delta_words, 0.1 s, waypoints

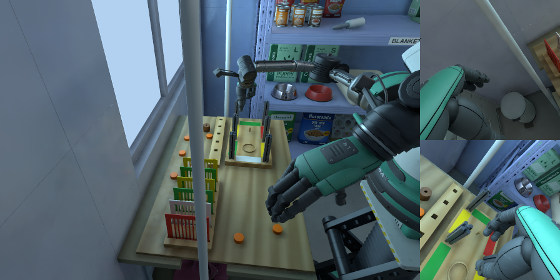R 124 505 943, 2 100 -2, 14 1 99, 38, tips 15 21 125, 24 74 126, 6 73 125, -10 41 66, -22 39 60. L 157 337 286, 0 100 0, 100 0 6, 96, tips 15 12 123, 21 -106 124, 4 -106 125, -13 -107 122, -28 -104 102. Base. Camera 754, -1 59 81, 100 1 0

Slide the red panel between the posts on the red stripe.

R right 1 down 1 away 3 tipaway 0t500500500i500500500m500500500r500500500l500500500 L right 1 away 4 tipaway 0 B497538500
